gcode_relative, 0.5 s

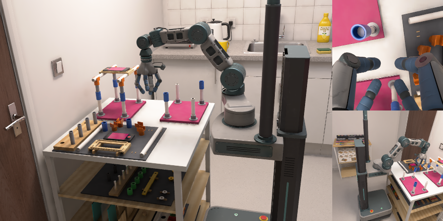R 556 -175 988, 0 0 -100, 83 56 0, 43, tips 0 -31 157, 31 0 157, 0 31 157, -31 0 157. Base. Camera -64 1465 1578, 28 -88 -38, -96 -29 -6

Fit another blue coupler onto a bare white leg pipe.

G91 G1 X64.7 Y72.6 Z-60.3 A-0.1 B0.0 C6.3 S43.4
